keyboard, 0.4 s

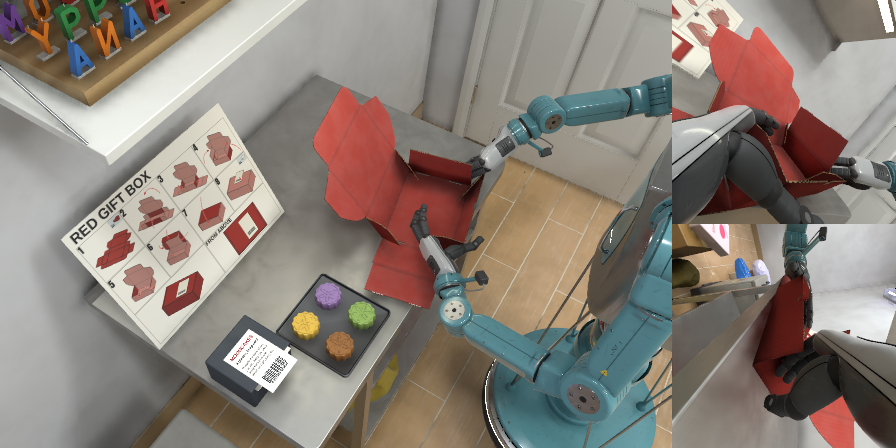R 311 1081 987, -61 75 25, -56 -18 -81, 27, tips 15 25 125, 21 67 125, 4 68 125. L 255 1056 804, 50 6 86, 85 14 -50, 96, tips 16 22 117, 21 -116 118, 4 -117 120. Base. Camera 1116, 0 80 60, 100 0 0

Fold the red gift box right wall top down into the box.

R> d6 r1 w12 z5 thumb 0 -1 0 index 0 2 0 L> r6 thumb 1 0 0 index 1 1 1
